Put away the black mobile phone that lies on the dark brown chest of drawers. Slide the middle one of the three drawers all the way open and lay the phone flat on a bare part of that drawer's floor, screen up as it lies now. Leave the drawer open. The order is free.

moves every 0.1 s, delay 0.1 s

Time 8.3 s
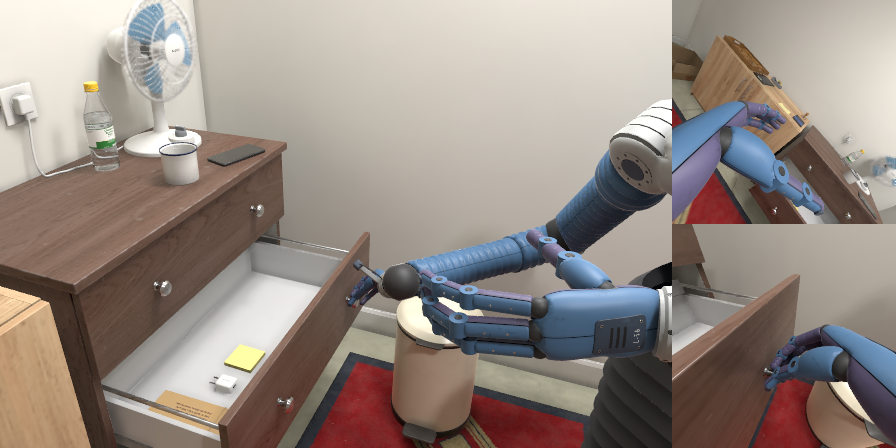C527 R518714551439576523536500593020t516528645i524556641m506571644r490558637e658675559 L537569363450509586585490551116t515527639i523389642m506389642r489389637e627674295

R532502489
R525502492
R520502494
hold
hold
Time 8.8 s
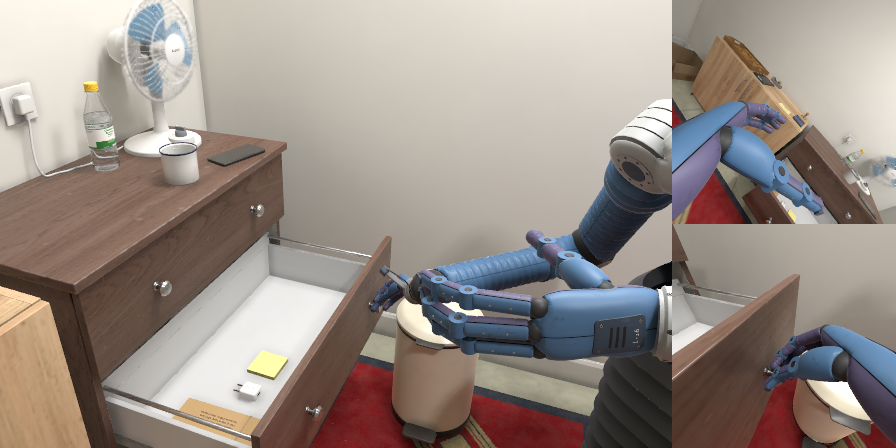C527 R528714547439576523536500593020t517528645i525556641m506571644r490558637e666675557 L537569363450509586585490551116t515527639i523389642m506389642r489389637e627674295

hold
Rt500528497i497492496m500484495
Rt499511501i498506501m500491496r500495497
Rt498481503i500522504m500509500r500481481
Rt498452496i503541502m500528500r501471455
Rt499451493i500535501m500536500r502481446
Rt501470493i498523498m500526498r501495459
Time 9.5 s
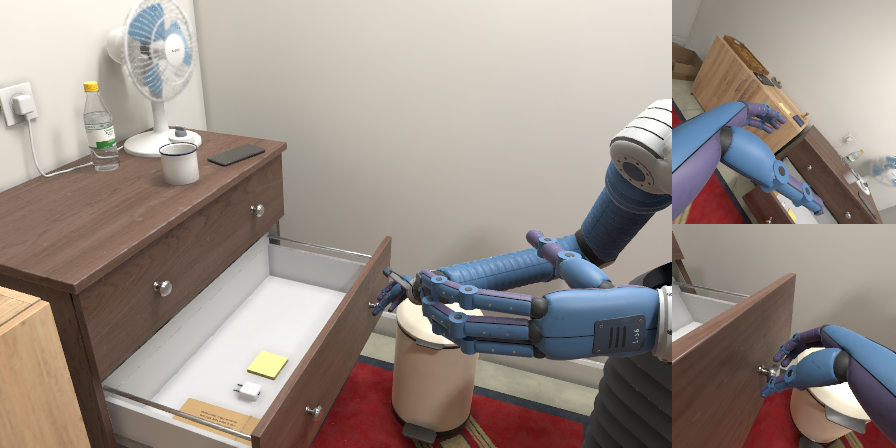C527 R531714547440576524537500593080t515495645i526590645m506591645r491531601e667675556 L537569364450509586586490551116t515527639i523389642m506389642r489389637e627674295

R500500500t500486495i497515497m500513497r501501484 L501501499
Ri499510498r500501494
Rm500503500r500501497
R501500499i500501500
R500497499 L502497500
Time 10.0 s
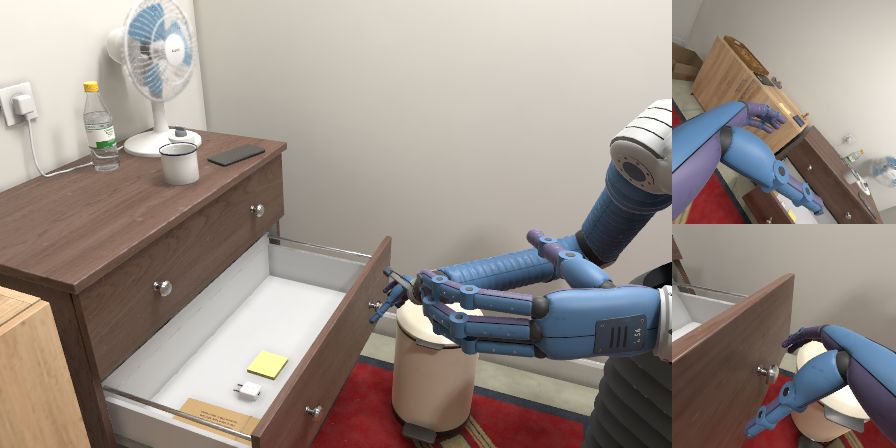C527 R530714547440576524537500593116t515473639i524611642m506611642r491531571e667676556 L537569363450509586585490551116t515527639i523389642m506389642r489389637e627674295

R499491499e497492501 L502490500500500501500e497491506
R499483499e497484501 L502482500e500484509
R499477499500500501500e498479500 L503475500e501476509
R501475500e499480499 L502474500e500474507
R501474500e499480499 L501475499500500500500e499474506
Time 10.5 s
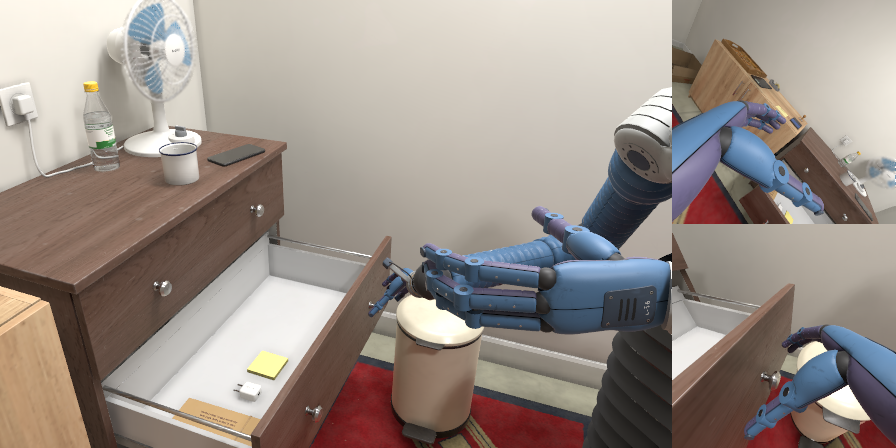C527 R529706546439576524537501593116t515473639i524611642m507611642r491531571e666668556 L538560364450509586586491551116t515527639i523389642m506389642r489389637e626665298

R501476500e499480500 L501478499e501476505
R501480500e499481500 L501481499e503478505
R501480500e499481499 L501481500e503478505
R501480500e499480499 L501481500e503478504
R501481500e499480500 L501482499e504479504
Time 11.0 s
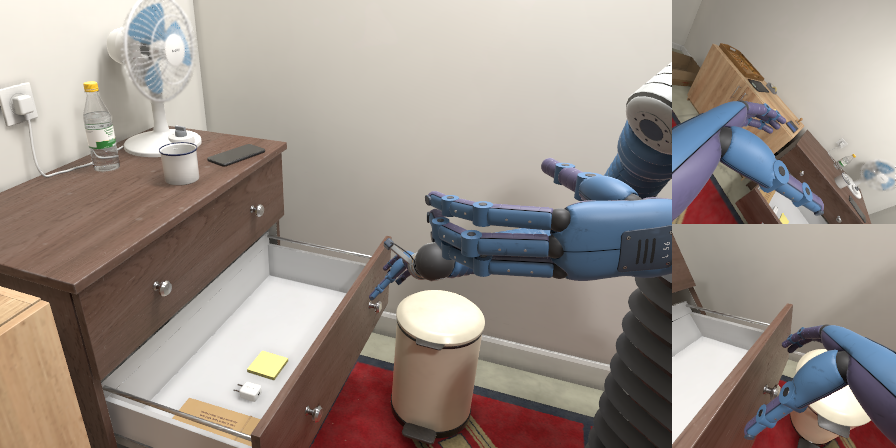C527 R530693546440576524537500593116t515473639i524611642m507611642r491531571e666658556 L538547364450509586586491551116t515527639i523389642m506389642r489389637e628653300

R501481500e499481500 L501482499e503479504
R501480500e499481500 L501481499e501478505
R502481500e500481500 L501482499e502479505
R502482500e500481500 L501483499e503480505
R502484500e499481500 L501486499500500499500e504482506
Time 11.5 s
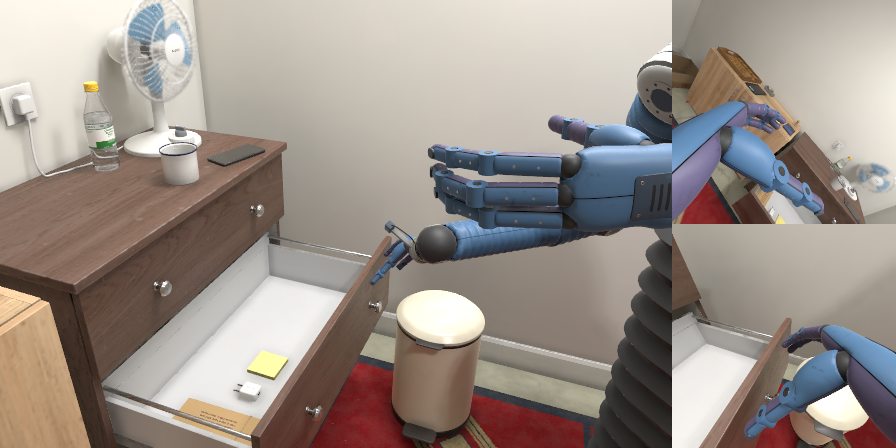C527 R530683547440576524537500593116t515473639i524611642m507611642r491531571e667647556 L537537364450509586586491551116t515527639i523389642m506389642r489389637e630642303

R502490500500500499500e499483500 L500492499e507486507
Le504494505
L501501499
hold
hold
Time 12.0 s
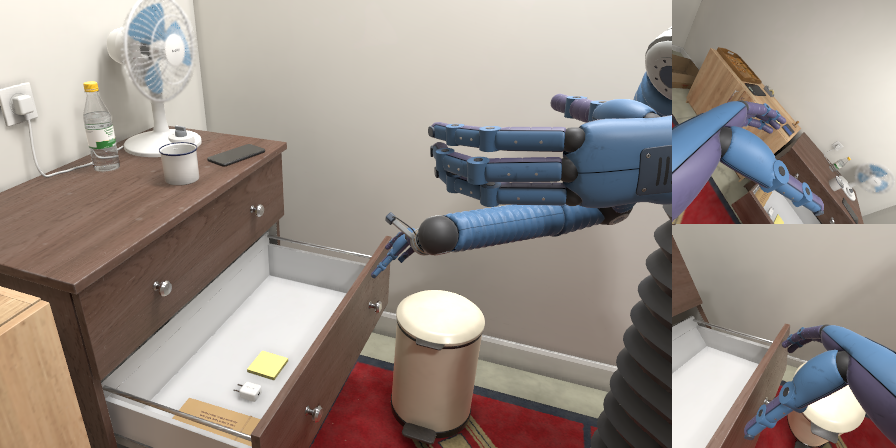C527 R530680547440577524537500593116t515473639i524611642m507611642r491531571e667643556 L537535364450510586586490551116t515527639i523389642m506389642r489389637e633640305

hold
hold
R500495500500498497500t500506502i500499500m500499499
R498490501500496492500t500509503i500495500m500495500
R495483502499494488500t500509502i500492500m500492500
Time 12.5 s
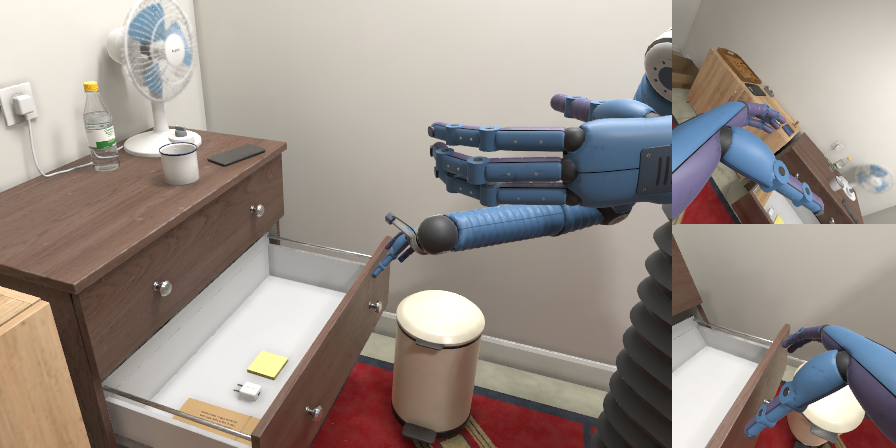C527 R530679547443579523535499594116t515476640i524610642m506610642r491531571e665642558 L537534364450509586586490551116t515527639i523389642m506389642r489389637e632639305

R492478504500492485500t500509501i500491500m500490500e475483524
R485471509502489485500m500490500e469475532
R477465515504487488500i500495500m500495500e467470534
R471462519505486492500i500496500m500497500e469468533
R468461521506485495500e473467531
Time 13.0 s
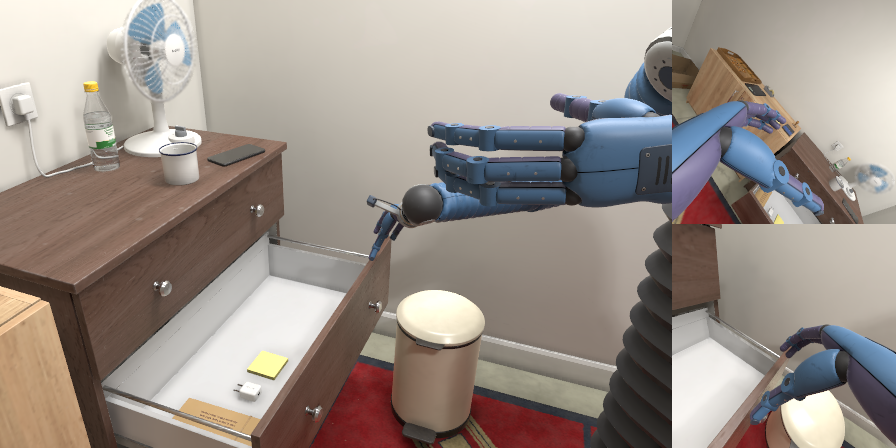C527 R523665551459590517516489598095t515488644i523598642m506598642r491531571e650629573 L537534364450510586586490551116t515527639i523389642m506389642r489389637e632639305

R467461522507485497500e476466529
R467461523507486498500e478466526
R467461523507486499500e480466524
R466461523507486499500e481466522
R467461523507486499500e482467519
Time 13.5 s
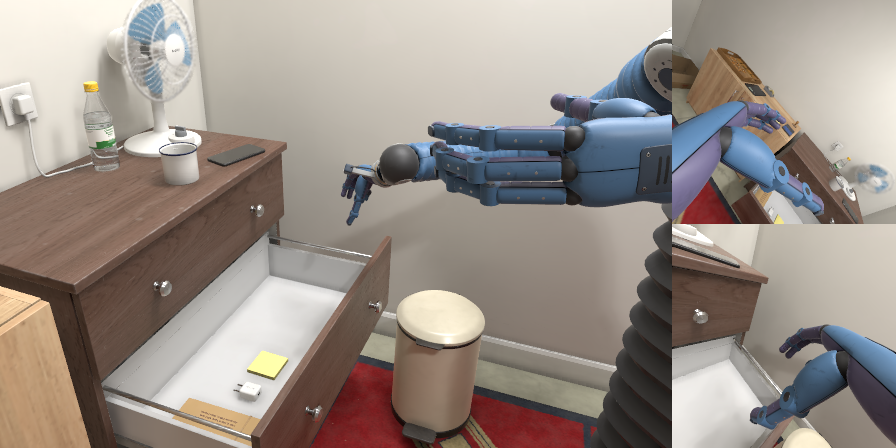C527 R504645564459590517489477597095t515487641i523597642m506597642r491531571e639611586 L537534364450510586586490551116t515527639i523389642m506389642r489389637e632640305

R467461522507486499500e483468517
R467462522507486499500e484469515
R466462523507486499500e484470513
R465462523507486499500e483471511
R464465523506486498500e481472510
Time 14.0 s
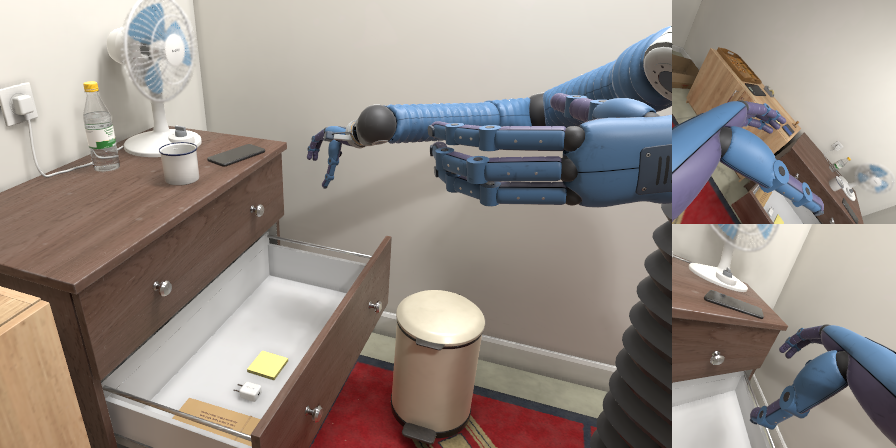C527 R485624576458589517464466587095t515487641i523596642m506597642r491531571e630594594 L537534364450509586586490551116t515527639i523389642m506389642r489389637e633639305

R460470524506486497500e477471509
R457474525505487496500e473469507
R454479524504487496500e468465505
R452483524504488495500e465460504
R451491523503489494500e459457501
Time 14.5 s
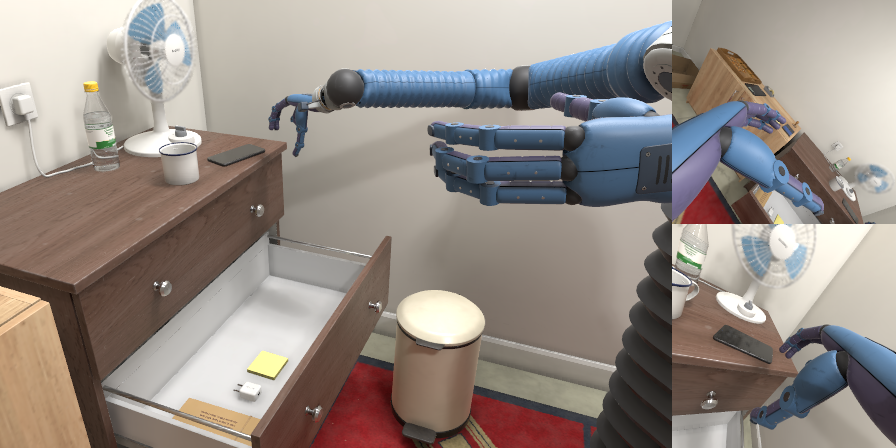C527 R462611588461591515441463571095t515487641i523596642m506597642r491531571e615576597 L537534364450510586586490551116t515527639i523389642m506389642r489389637e633639305

R452495521502490494500e456453498
R461498518501492495500e461455496
R473499513501495496500e470463495
R487500507e484477497
hold
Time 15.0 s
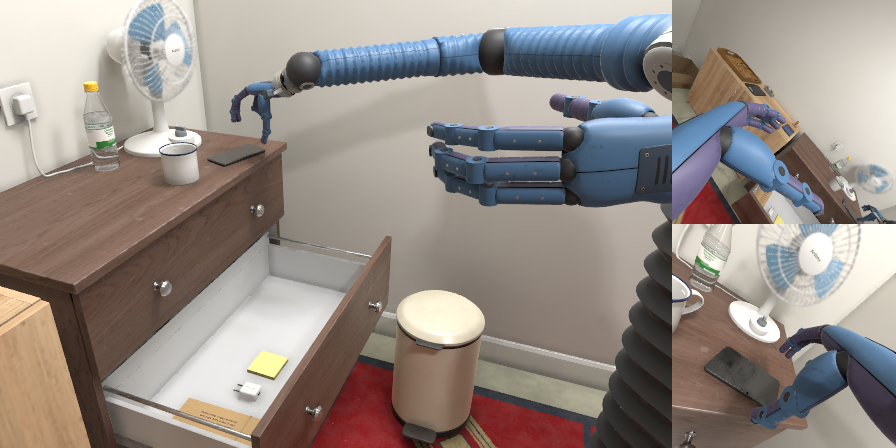C527 R442609597468594513428467561095t515487641i523596642m506597642r491531571e598557596 L537534364450510586586490551116t515527639i523389642m506389642r489389637e632639304

hold
hold
hold
hold
R497504499498500496500
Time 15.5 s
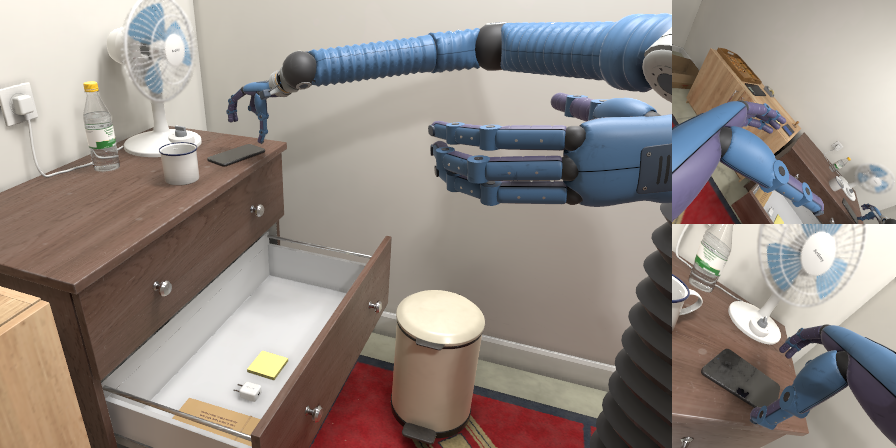C527 R442609597468594513428467561095t515487641i523596642m506597642r491531571e598557596 L537534364450509586586490551116t515527639i523389642m506389642r489389637e632640304

R493508499496500492500
R488512499495500487500
R487516500493500483500
R485516500493501482500
R486518499493501484500e442446458
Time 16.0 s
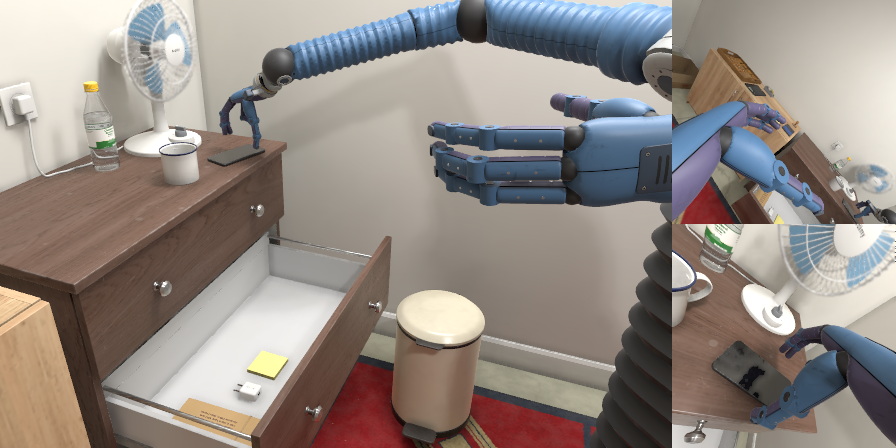C527 R436617597492600503423492563094t515487641i523596642m506596642r491531571e579533586 L537534364450510586586490551116t515527639i523389642m506389642r489389637e632640304

R493519496496500490500e458467467
R503519494e481489485
R515514490e502500502
R520506484500501501500e517505512
R520503484504501505500i500499500m500499500
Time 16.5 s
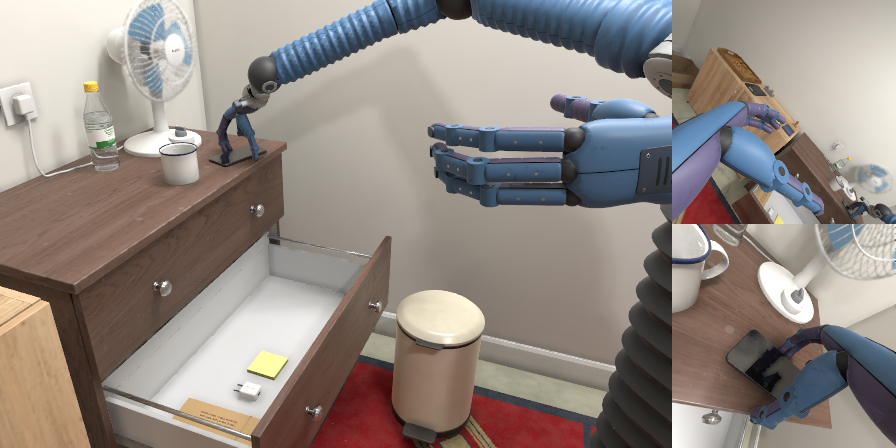C527 R439625593500600500423501564095t515487641i523597642m506597642r491531571e573526582 L537534364450510586585490551116t515527639i523389642m506389642r489389637e633639304

R517506488508500509500
R514508490509500511500
R512509490509500511500
R510508492508500510500
R508506494506500508500
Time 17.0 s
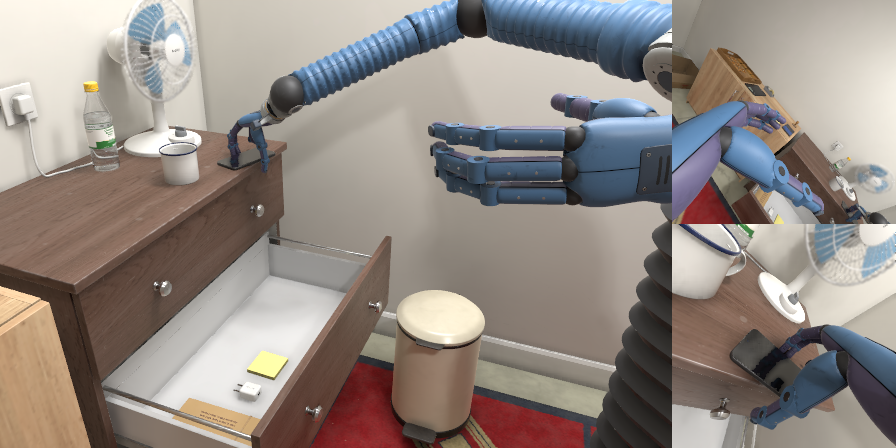C527 R444629588483597515425477562095t515487641i523596642m506597642r491531571e585539590 L537534364450510586586490551116t515527639i523389642m506389642r489389637e633639304

R505503497503500505500
Rm500498500
hold
Rt500501501i500498500m500498500
Rt500502502i500495500m500495500
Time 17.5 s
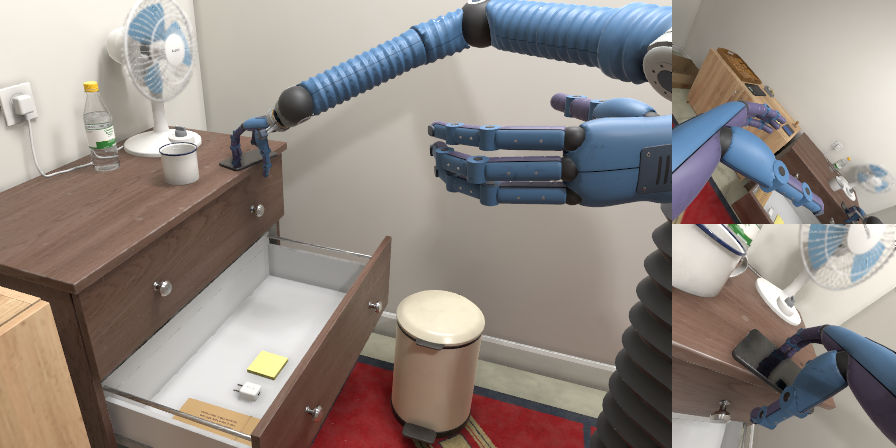C527 R445630588478596517426472561094t515487642i523596642m507596642r491531571e587543592 L537534364450509586586490551116t515527639i523389642m506389642r489389637e632639304

Rt500504499i500495500
Rt500502499i501500500m500495500
Rt500503499i500502500m500495500
Rm500495500
Rt500505498
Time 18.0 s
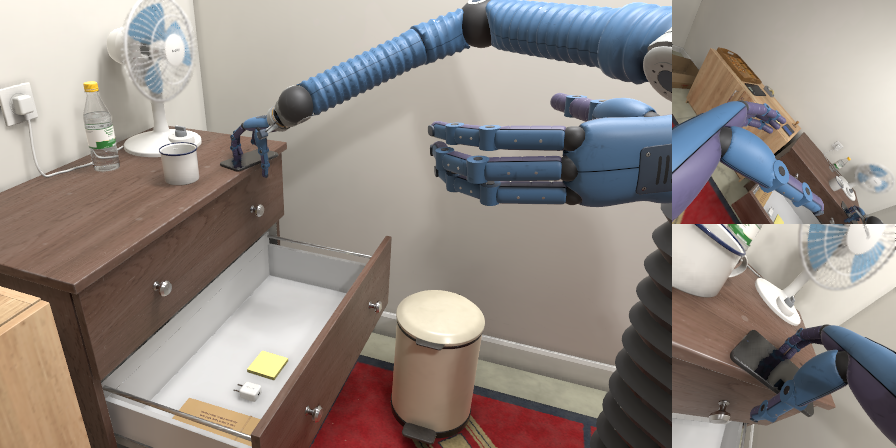C527 R445629588478596517426472561090t515489643i524594642m507593642r491531571e587543592 L537534364450509586586490551116t515527639i523389642m506389642r489389637e632639304

Rt500505499m500495500
Rt500499499m500500501
Rt500511504i500493501m500493500r500500498
R502500500t500525506i499485500m499486499r500500496
Rt500536505i499480499m499479497
R502499500i499481498r500500496
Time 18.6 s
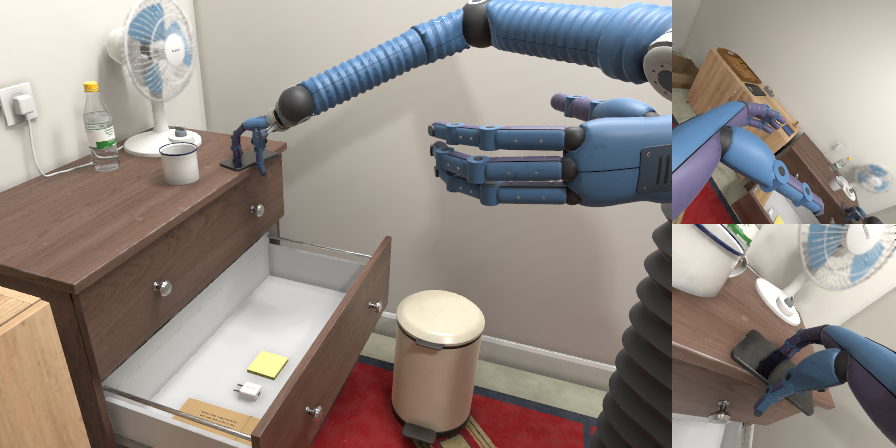C527 R444629588478596518426472561079t515499644i523592643m506593642r491531568e587543592 L537534364450509586586490551116t515527639i523389642m506389642r489389637e632639304

R503493499t501529502i499480498m500478496r500501496
R503486499t502528502
R504480498r500501497
R506480498r500501497
R505487499
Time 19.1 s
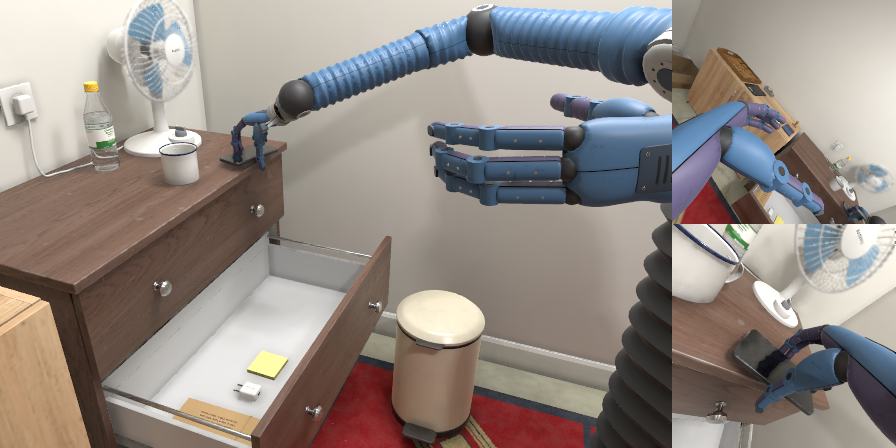C527 R445624587478596517426473562078t515500644i524592643m507592642r491533562e593552594 L537534364450509586586490551116t515527639i523389642m506389642r489389637e632639304

R503494499m499479496r500501497
hold
Rr500502498
hold
hold
hold
